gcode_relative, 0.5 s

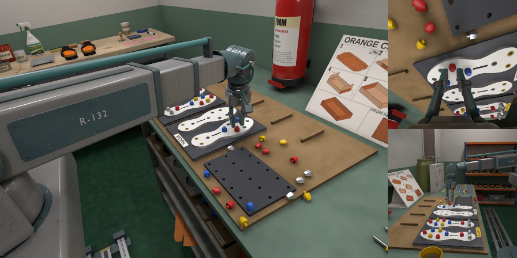R 651 245 77, 4 15 -99, -97 26 0, 19. Base. Camera 252 -359 525, 31 78 -54, 89 -44 -12

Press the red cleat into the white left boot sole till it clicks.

G91 G1 X0.3 Y1.9 Z-5.3 A-5.4 B1.5 C-0.1 S0.4
